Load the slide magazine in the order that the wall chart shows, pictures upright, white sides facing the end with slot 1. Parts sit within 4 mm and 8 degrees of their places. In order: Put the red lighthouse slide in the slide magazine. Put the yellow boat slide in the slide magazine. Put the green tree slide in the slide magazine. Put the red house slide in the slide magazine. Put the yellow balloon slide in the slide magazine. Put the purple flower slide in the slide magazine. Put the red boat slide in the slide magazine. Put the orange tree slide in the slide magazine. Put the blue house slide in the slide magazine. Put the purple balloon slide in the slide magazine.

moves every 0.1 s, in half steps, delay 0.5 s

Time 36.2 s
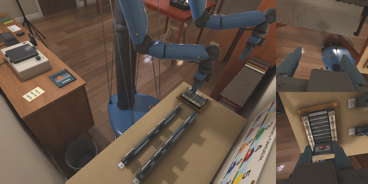C548 R595660409500600500431500427049e516602424 L671633457500600500431500427094e602596490

R500518500
R500510500
R500504500500500500513
hold
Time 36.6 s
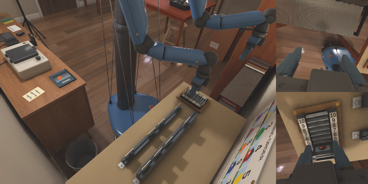C548 R595668409500600500431500427049e516602424 L672633457500600500431500427094e602596490

hold
hold
hold
hold
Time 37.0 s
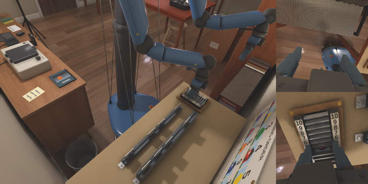C548 R595672409500600500432500427049e517601424 L672633457500600500431500427094e602596490

R500484500
R500468500
R495460497
R487458488
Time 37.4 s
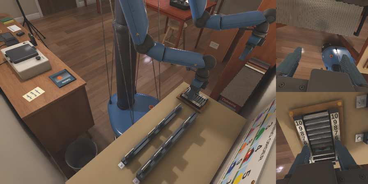C548 R595672409500600500432500427062e517601424 L672633457500600500431500427094e602596490

R469466470
R453476451
R440486437
R432494429
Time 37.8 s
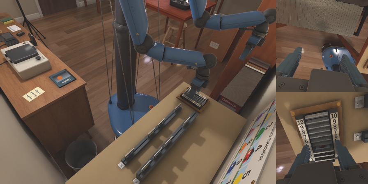C548 R595669409500600500432500427062e516602424 L672633457500600500431500427094e602596490

R427500425
R427500425
R427500425
R429500425
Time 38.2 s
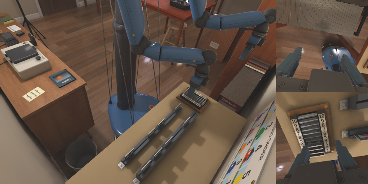C548 R589661403500600500431500427062e511603423 L672633457500600500431500427094e602596490

R429500425
R429500423
R427502425
R427500425
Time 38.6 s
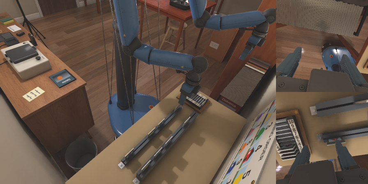C548 R573660387500600500431500427062e502605423 L671633457500600500431500427094e602596490

R429500423
R429500423
R434502428
R442506437
